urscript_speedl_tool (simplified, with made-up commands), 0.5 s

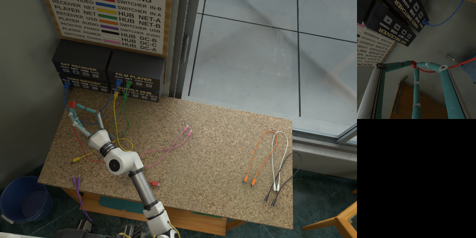R -329 1094 561, -69 -6 72, -72 18 -67, 13, tips 0 -22 200, 8 3 200, -7 5 200. Base. Camera 1419, 8 89 44, 100 -8 0

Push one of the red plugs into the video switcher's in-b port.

speedl(in_tool([0.038, 0.008, 0.021, 0.03, -0.01, 0.11]), a=5)
rq_move(242)
set_thumb([0.000, 0.000, 0.000])
set_index([0.000, 0.000, 0.000])
set_middle([0.000, 0.000, 0.000])
set_base([0.000, 0.000, 0.000])
